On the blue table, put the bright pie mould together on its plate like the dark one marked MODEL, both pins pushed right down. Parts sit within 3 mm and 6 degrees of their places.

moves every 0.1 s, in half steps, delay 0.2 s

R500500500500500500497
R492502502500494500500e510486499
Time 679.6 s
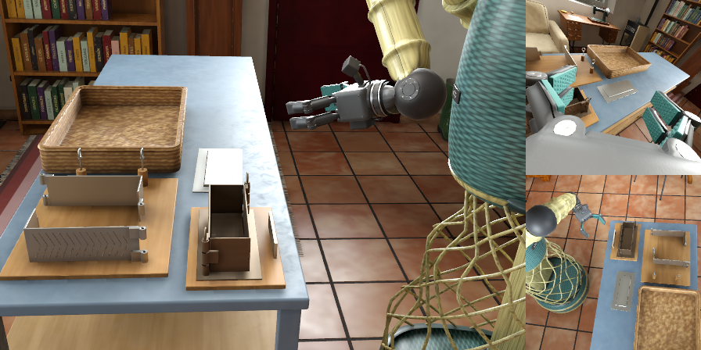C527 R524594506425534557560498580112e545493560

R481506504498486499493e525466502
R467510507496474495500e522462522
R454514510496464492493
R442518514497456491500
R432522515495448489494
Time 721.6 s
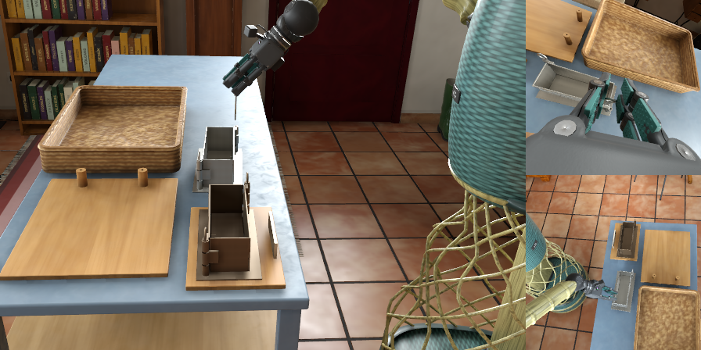C527 R484610592432573498494498600021e573501680

R500524517
R500522507
R500522500
R500526500
R500532500
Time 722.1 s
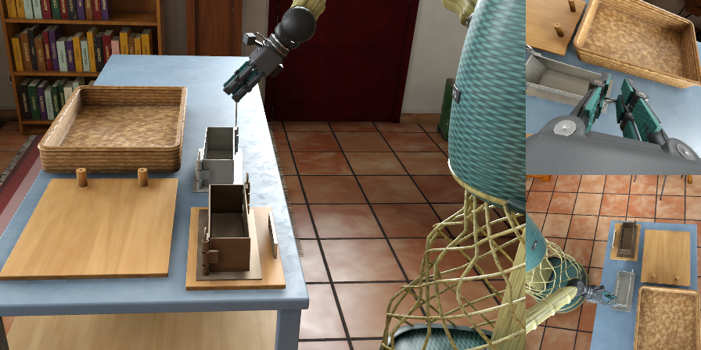C527 R484617597433574499496498600021e573505683

R500536500
R500538500
R501538498
R501538498
R500534500
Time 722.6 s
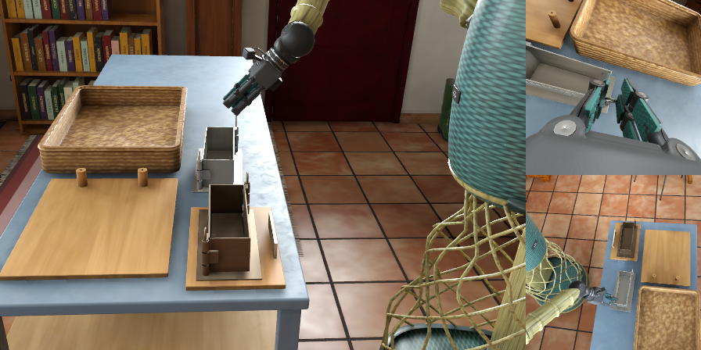C527 R484626597433574499496498600021e569511683

R500528500
R500520500
R498512499
hold
hold
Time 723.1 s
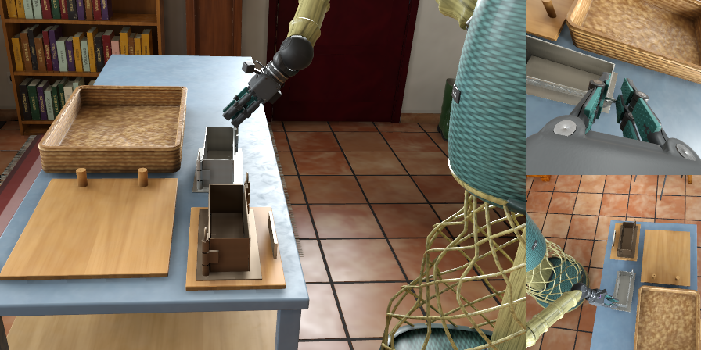C527 R484634597433574499496498600021e565518684

R498504499500500500520
R498502499
hold
R501496498
hold
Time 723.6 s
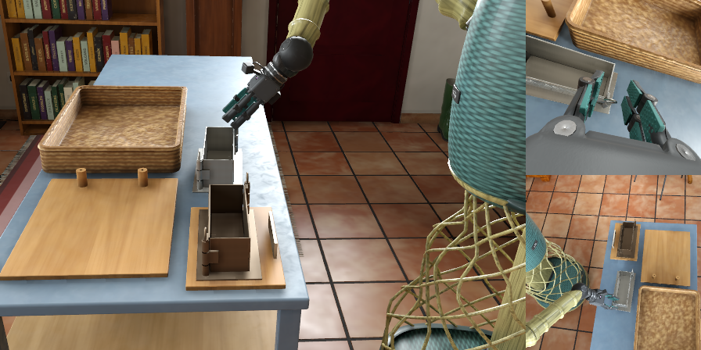C527 R484634597433574499496498600042e564518683

hold
hold
hold
R510480499500500500503
R522458500500500500523
R538436501
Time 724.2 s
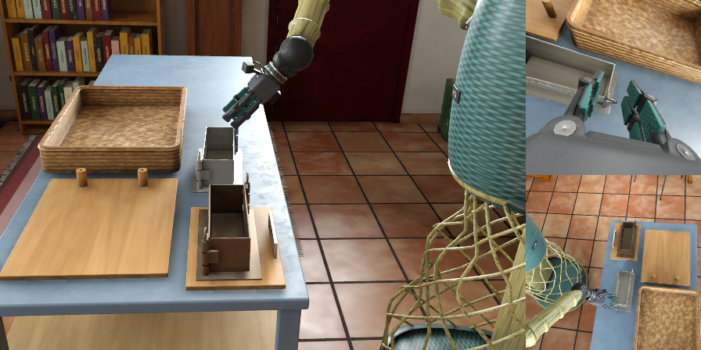C527 R484634597433574499496498600042e564518683

R548426501501500498537
R552426501e558444510
R550436500500500500532e555452511
R540452501
R528468502500500500507
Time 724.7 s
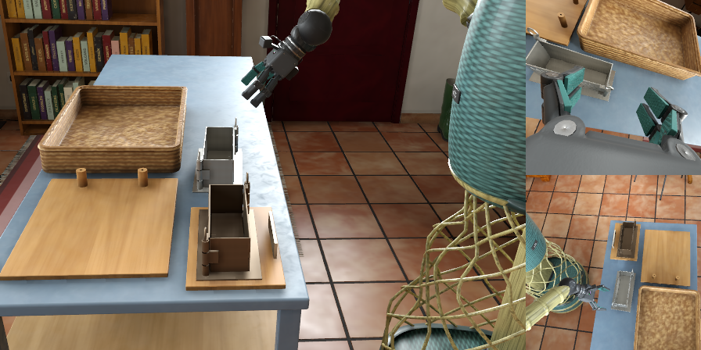C527 R496616597433574499496498600098e577506687

R516482501
R507488500
hold
R501498498
hold
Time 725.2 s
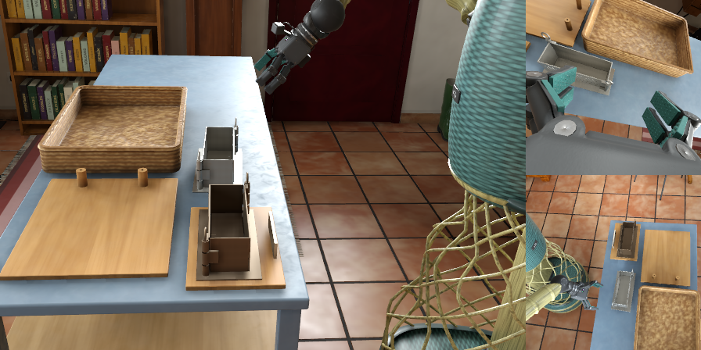C527 R502609598433574498496498600112e585501689

hold
hold
hold
hold
hold
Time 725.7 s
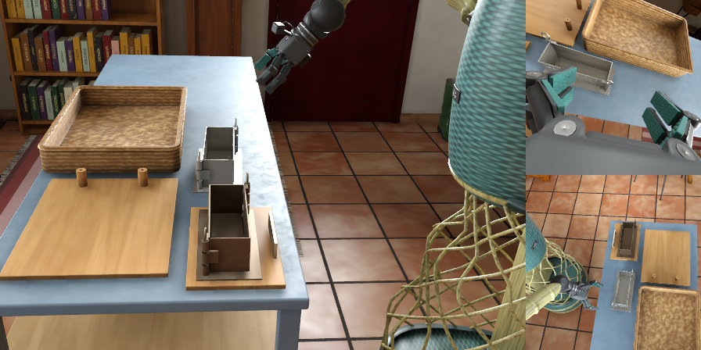C527 R502609598433574498496498600112e585501689

hold
hold
hold
hold
hold
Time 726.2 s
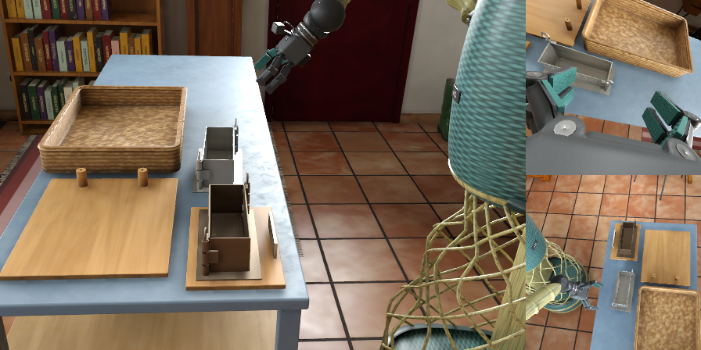C527 R502609598433574498496498600112e585501689

done
